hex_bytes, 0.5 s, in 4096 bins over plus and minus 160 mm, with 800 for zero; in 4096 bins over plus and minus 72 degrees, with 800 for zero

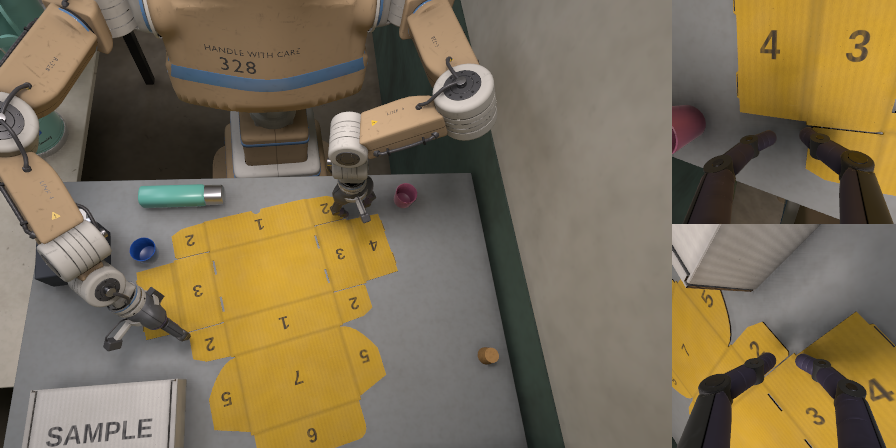R -234 921 96, 37 90 -24, -76 44 49, 20, tips 0 -16 146, 0 20 148. L 139 930 389, 17 98 0, -91 16 -37, 24, tips 0 25 149, 0 -16 147. Base. Camera 960, 9 93 35, 99 -10 0

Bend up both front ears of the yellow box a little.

469B625338008AA966DE08008008008007E87F87F384F6A260F88F498DDC8007A57E6800800800800800800
